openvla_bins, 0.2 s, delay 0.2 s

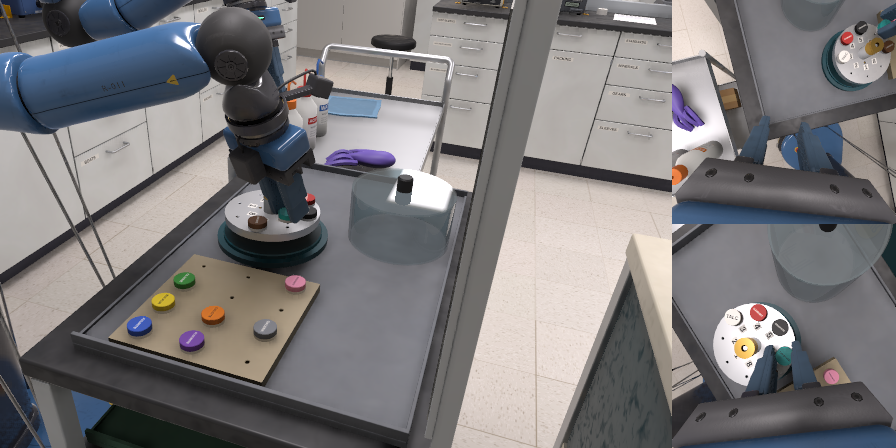R -61 -24 699, 18 68 71, 76 36 -54, 23. L -117 -227 906, 21 94 28, -66 34 -67, 40. Base. Camera 417, 6 -87 -50

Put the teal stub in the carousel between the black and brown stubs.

128 131 131 128 128 128 46 128 128 128 128 128 128 107 128 128 128
